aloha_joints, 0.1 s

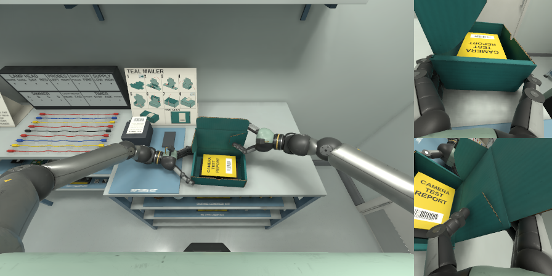R joints 30 60 -52 105 -22 16 90, 557 -123 1018, 41 86 -32, 69 -5 72, 46, tips 0 -34 145, 23 30 146, 0 30 146, -23 30 147. L joints 48 41 -85 72 -29 49 117, 494 55 892, -9 -96 -25, -100 9 0, 126, tips 0 83 141, 23 -82 141, 0 -80 142, -23 -80 143. Torso joints 840. Base. Head 0 52. Camera 130 -1 1559, 61 0 -79, 0 -100 0
[0.846, 0.710, -1.490, 1.264, -0.501, 0.863, 2.045, 1.00, 0.000, 0.083, 0.141, 0.023, -0.082, 0.141, 0.000, -0.080, 0.142, -0.023, -0.080, 0.143, 0.517, 1.044, -0.912, 1.837, -0.389, 0.277, 1.572, 0.36, 0.000, -0.034, 0.145, 0.023, 0.030, 0.146, 0.000, 0.030, 0.146, -0.023, 0.030, 0.147, 0.840, 0.000, 0.000, 0.000, 0.001, 0.908]

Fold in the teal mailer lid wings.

[0.850, 0.707, -1.494, 1.261, -0.504, 0.866, 2.043, 1.00, 0.000, 0.072, 0.146, 0.023, -0.079, 0.143, 0.000, -0.073, 0.145, -0.023, -0.070, 0.147, 0.497, 1.042, -0.912, 1.841, -0.346, 0.271, 1.521, 0.24, 0.000, -0.028, 0.144, 0.023, 0.026, 0.146, 0.000, 0.027, 0.146, -0.023, 0.027, 0.147, 0.840, 0.000, 0.000, 0.000, 0.000, 0.908]
